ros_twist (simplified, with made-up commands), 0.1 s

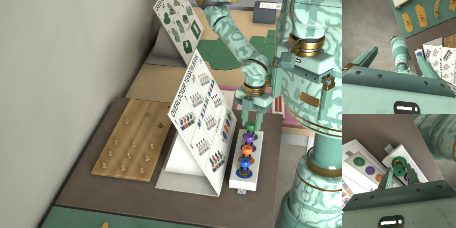R 55 -260 76, 0 0 -100, -19 98 0, 38. L 389 134 467, 0 0 -100, 0 -100 0, 110. Base. Camera 1264 729 1080, -56 -64 -53, -75 66 -1

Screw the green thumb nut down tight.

right_twist: {linear: {x: 0.000, y: 0.000, z: 0.000}, angular: {x: 0.00, y: 0.00, z: -2.15}}
right_gripper: {position: 0.021}
left_twist: {linear: {x: 0.000, y: 0.000, z: 0.000}, angular: {x: 0.00, y: 0.00, z: 0.00}}
left_gripper: {position: 0.110}
cmd_vel: {linear: {x: 0.000, y: 0.000}, angular: {z: 0.00}}
